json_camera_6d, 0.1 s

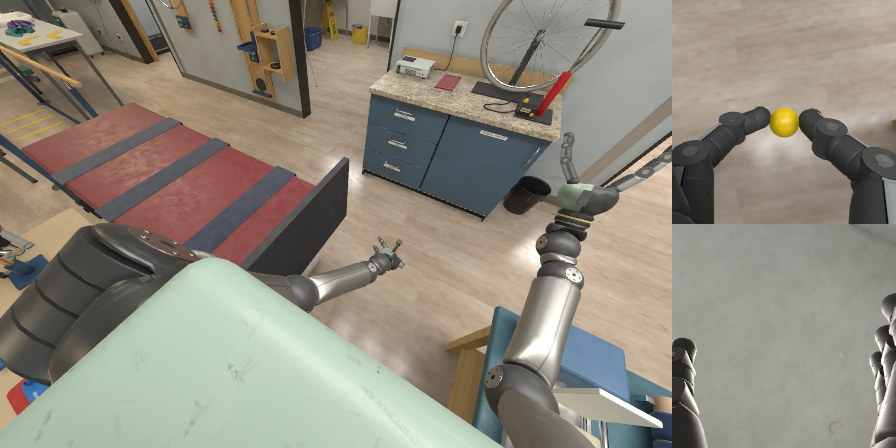R 582 -162 468, 24 -93 -28, -63 -37 68, 126, tips 0 -75 145, 23 74 147, 0 74 147, -23 74 147. L 258 144 990, 46 2 89, 71 60 -38, 19, tips 0 20 145, 23 -99 133, 0 -17 146, -23 -94 137. Base. Head 32 53. Camera 1590, 0 -59 -80
{"right": {"position": [0.582, -0.162, 0.468], "rotation": [0.736, -0.009, 0.677, -0.633, -0.367, 0.682], "gripper": 0.126, "thumb": [0.000, -0.075, 0.145], "index": [0.023, 0.074, 0.147], "middle": [0.000, 0.074, 0.147], "ring": [-0.023, 0.074, 0.147]}, "left": {"position": [0.258, 0.144, 0.990], "rotation": [0.539, -0.800, -0.263, 0.707, 0.599, -0.375], "gripper": 0.019, "thumb": [0.000, 0.020, 0.145], "index": [0.023, -0.099, 0.133], "middle": [0.000, -0.017, 0.146], "ring": [-0.023, -0.094, 0.137]}, "base": [0.000, 0.000, 0.000], "head": [0.559, 0.933]}

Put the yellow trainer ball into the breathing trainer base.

{"right": {"position": [0.583, -0.163, 0.470], "rotation": [0.735, -0.008, 0.678, -0.633, -0.367, 0.682], "gripper": 0.126, "thumb": [0.000, -0.075, 0.145], "index": [0.023, 0.074, 0.147], "middle": [0.000, 0.074, 0.147], "ring": [-0.023, 0.074, 0.147]}, "left": {"position": [0.258, 0.144, 0.991], "rotation": [0.539, -0.800, -0.262, 0.707, 0.599, -0.375], "gripper": 0.004, "thumb": [0.000, 0.018, 0.144], "index": [0.023, -0.099, 0.133], "middle": [0.000, -0.015, 0.146], "ring": [-0.023, -0.097, 0.133]}, "base": [-0.061, 0.001, -0.001], "head": [0.558, 0.933]}
